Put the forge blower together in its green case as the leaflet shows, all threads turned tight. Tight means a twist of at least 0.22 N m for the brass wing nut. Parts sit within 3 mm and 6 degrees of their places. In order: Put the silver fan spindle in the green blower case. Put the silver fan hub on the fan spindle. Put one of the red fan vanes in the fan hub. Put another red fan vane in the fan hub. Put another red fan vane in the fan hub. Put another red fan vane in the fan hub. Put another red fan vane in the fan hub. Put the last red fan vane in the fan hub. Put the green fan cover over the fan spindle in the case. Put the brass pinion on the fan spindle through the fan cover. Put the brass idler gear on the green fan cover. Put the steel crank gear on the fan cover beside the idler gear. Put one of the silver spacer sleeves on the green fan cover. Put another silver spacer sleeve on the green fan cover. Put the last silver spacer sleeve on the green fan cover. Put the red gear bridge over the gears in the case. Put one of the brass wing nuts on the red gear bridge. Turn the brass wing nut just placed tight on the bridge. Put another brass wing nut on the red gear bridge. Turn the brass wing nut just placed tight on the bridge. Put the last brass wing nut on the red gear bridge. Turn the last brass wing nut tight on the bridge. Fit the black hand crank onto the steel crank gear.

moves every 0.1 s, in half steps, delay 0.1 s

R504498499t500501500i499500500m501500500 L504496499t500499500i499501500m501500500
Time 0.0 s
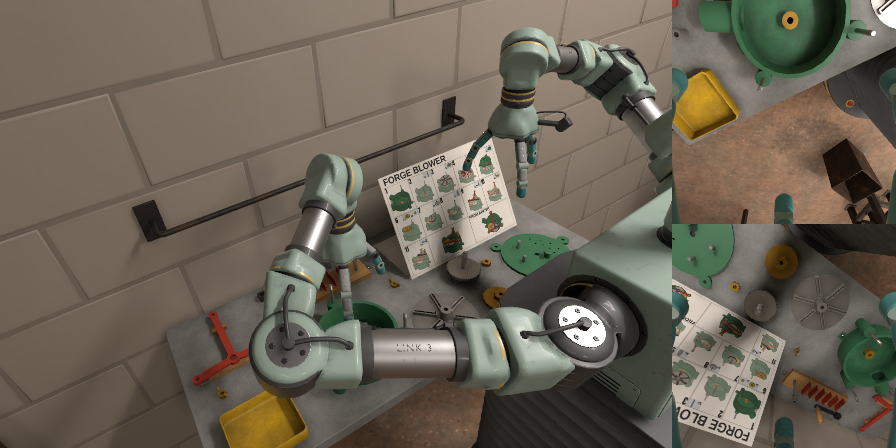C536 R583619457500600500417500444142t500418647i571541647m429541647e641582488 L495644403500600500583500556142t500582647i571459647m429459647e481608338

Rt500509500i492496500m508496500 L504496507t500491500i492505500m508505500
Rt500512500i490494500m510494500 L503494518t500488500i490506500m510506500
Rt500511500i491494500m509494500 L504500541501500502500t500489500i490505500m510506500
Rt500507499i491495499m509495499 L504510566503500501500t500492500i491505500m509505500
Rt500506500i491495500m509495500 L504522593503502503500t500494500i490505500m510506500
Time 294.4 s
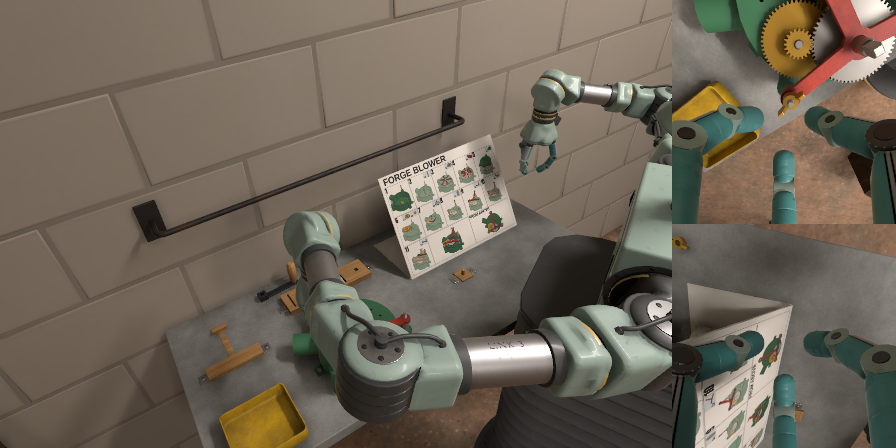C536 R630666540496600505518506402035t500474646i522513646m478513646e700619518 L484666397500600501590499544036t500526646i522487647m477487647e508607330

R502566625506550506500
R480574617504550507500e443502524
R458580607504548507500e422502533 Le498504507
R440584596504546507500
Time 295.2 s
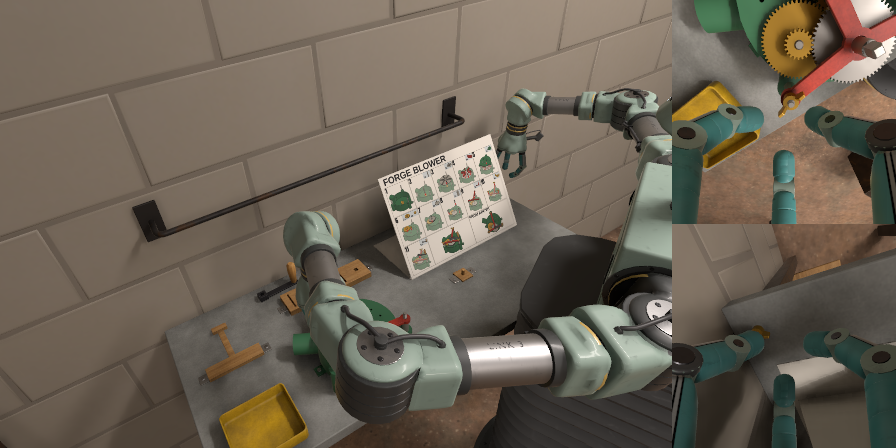C536 R623690575494599510467508406035t500474646i522513646m478513646e681622525 L484666397500600501590500544036t500526646i522487647m477487647e508608330

R452564534502522506500
R468552518
R483534507
hold
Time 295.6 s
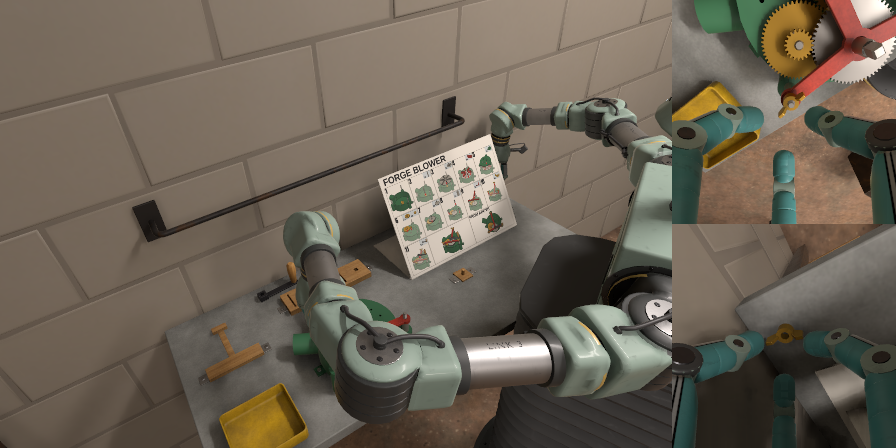C536 R615702583493599511454507411035t500474646i522513646m478513646e668627527 L484666397500600501590499544036t500526646i522487647m477487647e508608330

hold
hold
hold
hold
hold
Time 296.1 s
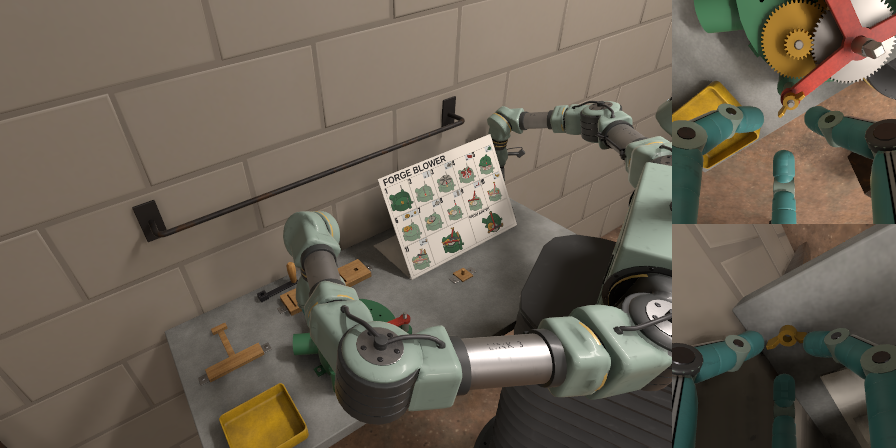C536 R614704583493599512454507412035t500474646i522513646m478513646e667629527 L484666397500600501590499544036t500526646i522487647m477487647e508608330

R499494496 L501498496
L501500496
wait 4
R501506496500504500500
R500518494
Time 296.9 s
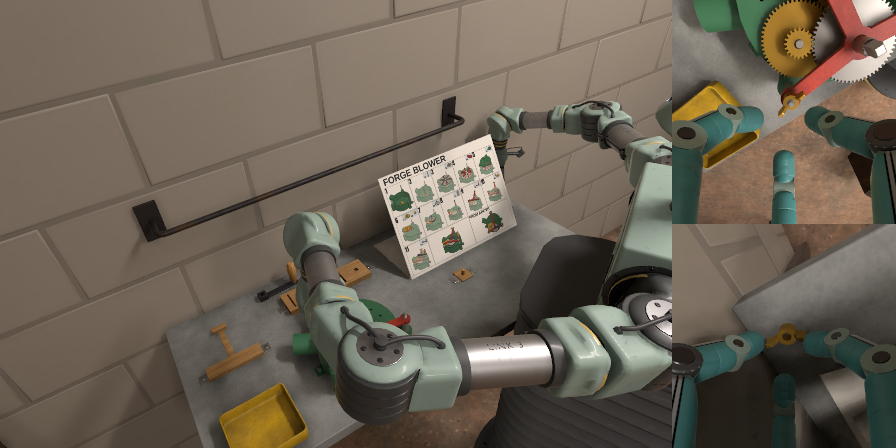C536 R614704583493599512454507412035t500474646i522513646m478513646e667629527 L484666397500600501590499544036t500526646i522487647m477487647e508608330

R500528494500504500500
R500532494
R501530496
R501526497
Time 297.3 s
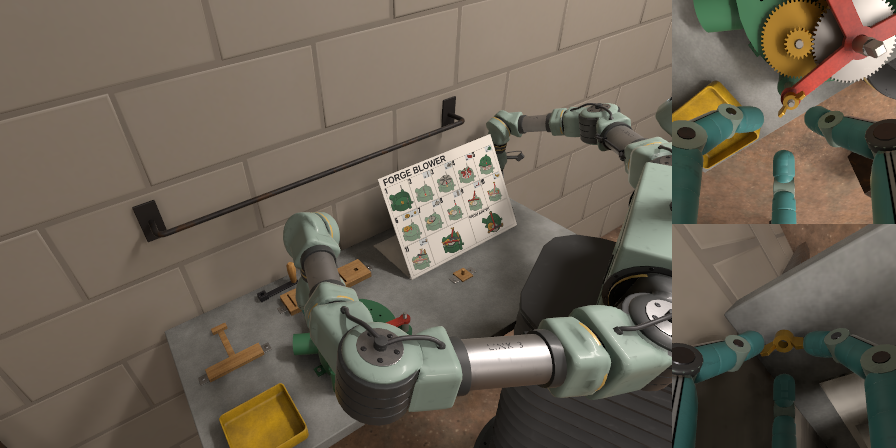C536 R614708583493599512452507413035t500474646i522513646m478513646e666630527 L484666397500600501590499544036t500526646i522487647m477487647e508608330

R501518497
hold
hold
hold
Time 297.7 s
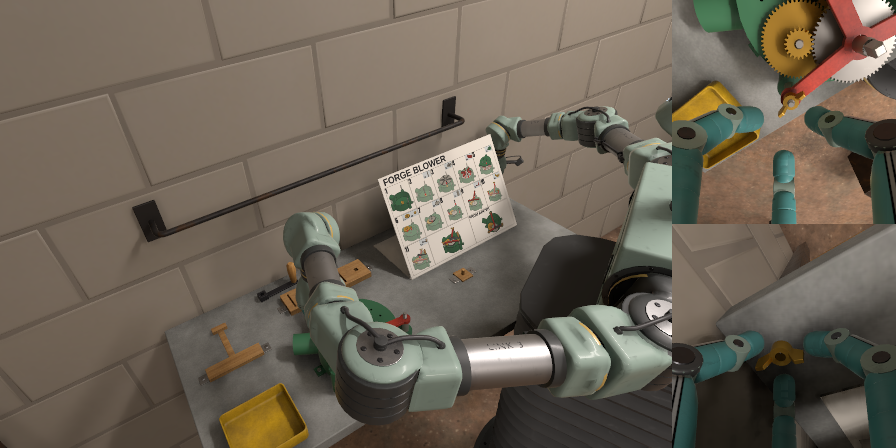C536 R614712582493599512452507413035t500474646i522513646m478513646e665632527 L484666397500600501590499544036t500526646i522487647m477487647e508608330

Rt500503500i498498500m503498500
Rt500511500i491495500m509494500
Rt500502500i499500500m501499500
Rt500503499i495497498m505497498
Rt500503499i495497498m505497498
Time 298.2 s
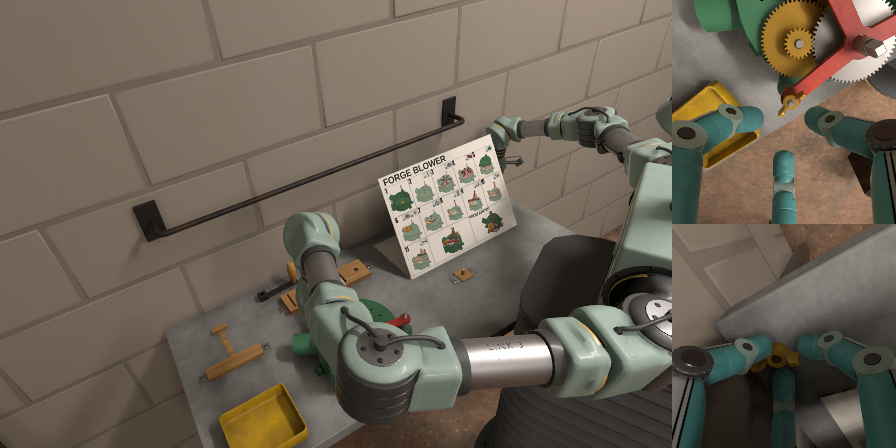C536 R614712582493599512452507413023t500481646i517510646m483510646e665632527 L484666397500600501590499544036t500526646i522487647m477487647e508608330

Rt500505499
hold
Rt500501500i499499500m501499500
R503496495t500501500i498499500
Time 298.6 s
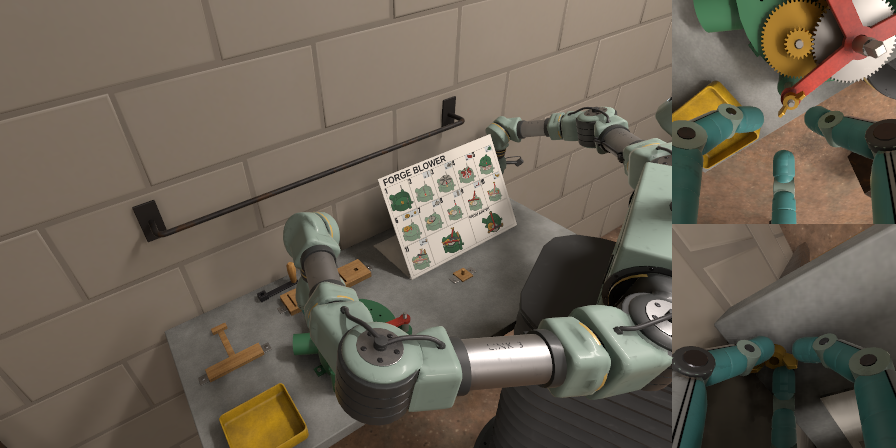C536 R614712582493599512452507413016t500483646i514508645m486508645e665632527 L484666397500600501590499544036t500526646i522487647m477487647e508608330

R511496482t500502499m502499499
R519496467
R527498452
R533498446
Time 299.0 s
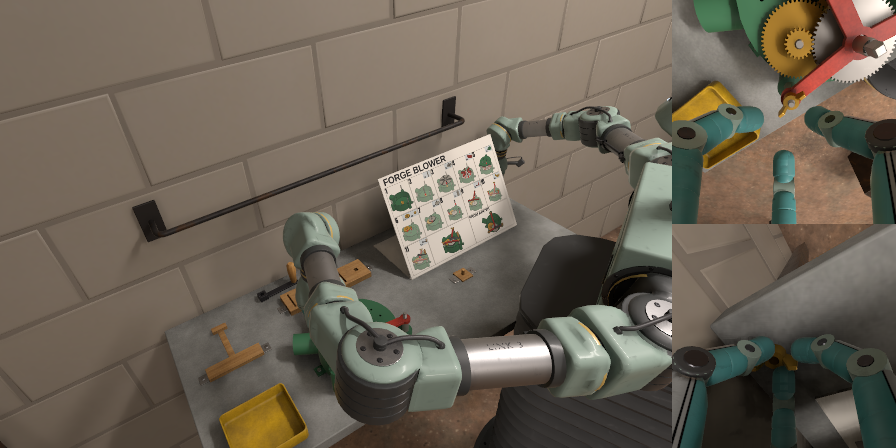C536 R615712581493599512452507413015t500483646i513507645m486508645e668632527 L484666397500600501590499544036t500526646i522487647m477487647e508608330

R535498443t500501500
R535496443
R534496441
R533496444
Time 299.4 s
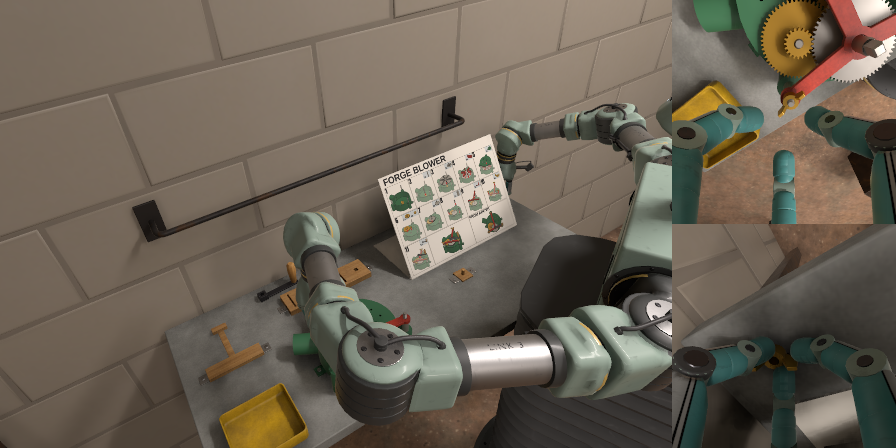C536 R620712572493599512452508413015t500483646i512507645m486508645e678630525 L484666397500600501590499544036t500526646i522487647m477487647e508608330

R530498449
R524498457
R518498469
hold
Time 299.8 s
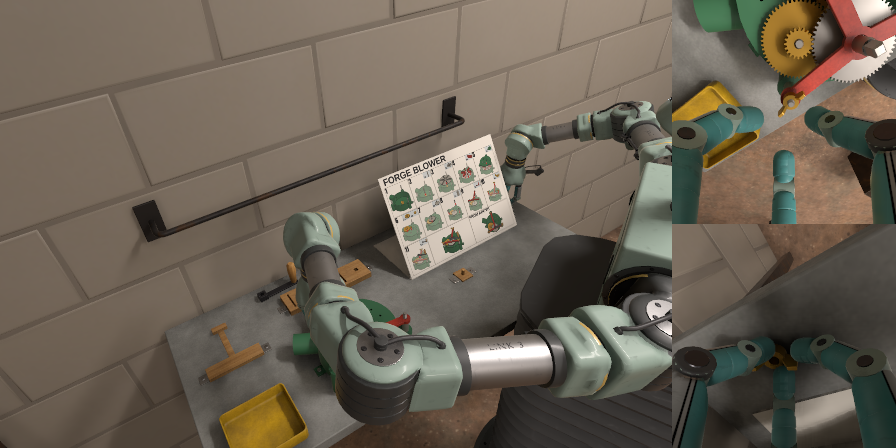C536 R624712564493599512452508413015t500484646i512507645m486508645e686629523 L484666397500600501590499544036t500526646i522487647m477487647e508608330

hold
hold
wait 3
Rm501500500
Rt500499500i501500500m499500500
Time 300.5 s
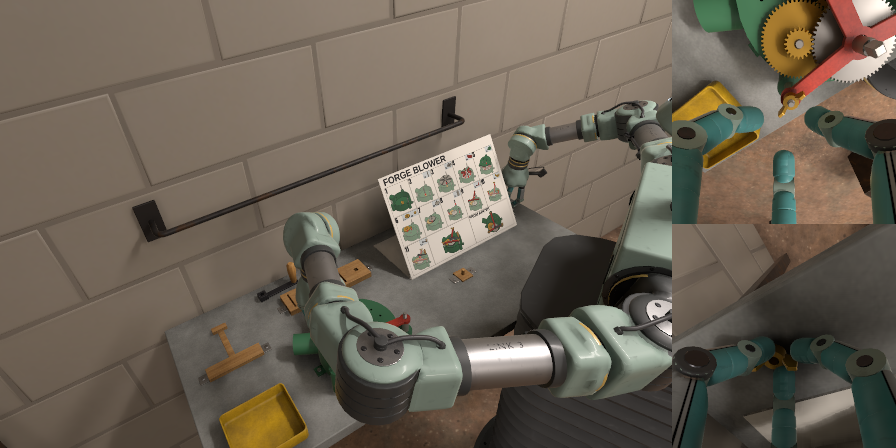C536 R625712562493599512452507413015t500484646i512507645m486508645e687629523 L484666397500600501590499544036t500526646i522487647m477487647e508608330

Rt500497500i502501500m498501500
Rt500496500i504502500m497502500
Rt500495500i504503500m496502500
Rt500495501i506504501m494503501
Ri506503501
